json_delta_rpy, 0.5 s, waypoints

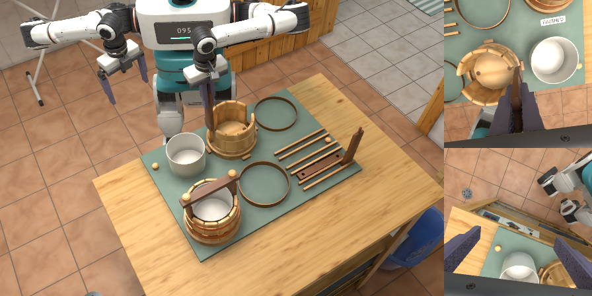R 340 -190 279, 0 0 -100, -69 73 0, 128. L 412 80 279, 0 0 -100, 48 -88 0, 11. Base. Camera 1320 127 1282, -58 -1 -81, 2 100 -2

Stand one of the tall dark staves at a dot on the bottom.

{"right": {"position": {"x": 0.3, "y": 0.8, "z": 0.0}, "rotation": {"roll": 0.7, "pitch": 0.5, "yaw": 0.0}}, "left": {"position": {"x": -1.6, "y": 0.0, "z": -94.8}, "rotation": {"roll": -0.3, "pitch": 0.2, "yaw": 0.2}, "grip": 0.00}, "base": {"forward": -0.2, "left": 0.1, "turn_left": 0.1}}
